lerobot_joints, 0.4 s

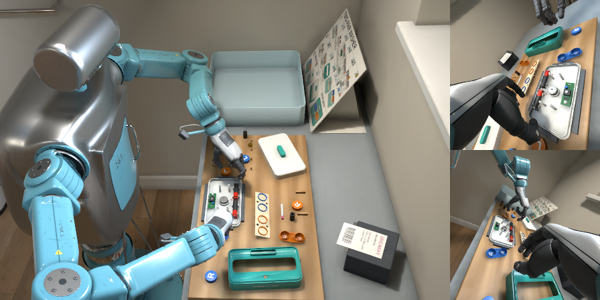R joints 119 73 -127 121 124 -29 -42, 419 -203 130, 0 25 -97, 43 87 22, 19, tips 15 29 124, 24 64 125, 7 64 125. L joints 68 38 -73 127 41 -76 48, 433 62 90, 0 0 -100, -81 58 0, 37, tips 16 -12 114, 15 -84 119, 6 -44 75. Torso joints 268. Base. Camera 513 -891 1067, -7 73 -68, 100 5 -5
{"right_j1.pos": 118.7, "right_j2.pos": 72.6, "right_j3.pos": -127.4, "right_j4.pos": 120.7, "right_j5.pos": 124.1, "right_j6.pos": -29.0, "right_j7.pos": -42.4, "right_grip.pos": 20, "right_thumb_x.pos": 15.4, "right_thumb_y.pos": 29.4, "right_thumb_z.pos": 124.2, "right_index_x.pos": 23.8, "right_index_y.pos": 63.7, "right_index_z.pos": 125.1, "right_middle_x.pos": 6.6, "right_middle_y.pos": 63.8, "right_middle_z.pos": 125.2, "left_j1.pos": 67.9, "left_j2.pos": 38.1, "left_j3.pos": -73.4, "left_j4.pos": 127.2, "left_j5.pos": 41.1, "left_j6.pos": -76.0, "left_j7.pos": 48.4, "left_grip.pos": 39, "left_thumb_x.pos": 16.0, "left_thumb_y.pos": -11.7, "left_thumb_z.pos": 113.9, "left_index_x.pos": 15.4, "left_index_y.pos": -83.8, "left_index_z.pos": 118.7, "left_middle_x.pos": 6.3, "left_middle_y.pos": -43.6, "left_middle_z.pos": 74.6, "t1.pos": 267.6, "forward.pos": 0.0, "left.pos": 0.0, "turn_left.pos": 0.0}

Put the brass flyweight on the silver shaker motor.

{"right_j1.pos": 118.8, "right_j2.pos": 72.6, "right_j3.pos": -127.4, "right_j4.pos": 120.8, "right_j5.pos": 124.1, "right_j6.pos": -29.1, "right_j7.pos": -42.3, "right_grip.pos": 20, "right_thumb_x.pos": 15.5, "right_thumb_y.pos": 29.4, "right_thumb_z.pos": 124.2, "right_index_x.pos": 23.8, "right_index_y.pos": 63.0, "right_index_z.pos": 125.1, "right_middle_x.pos": 6.5, "right_middle_y.pos": 63.3, "right_middle_z.pos": 125.2, "left_j1.pos": 64.6, "left_j2.pos": 44.1, "left_j3.pos": -70.9, "left_j4.pos": 130.4, "left_j5.pos": 32.4, "left_j6.pos": -88.0, "left_j7.pos": 69.0, "left_grip.pos": 18, "left_thumb_x.pos": 16.6, "left_thumb_y.pos": -23.3, "left_thumb_z.pos": 106.5, "left_index_x.pos": 17.2, "left_index_y.pos": -68.1, "left_index_z.pos": 107.4, "left_middle_x.pos": 6.3, "left_middle_y.pos": -43.6, "left_middle_z.pos": 74.5, "t1.pos": 267.0, "forward.pos": -0.1, "left.pos": -0.1, "turn_left.pos": 0.0}
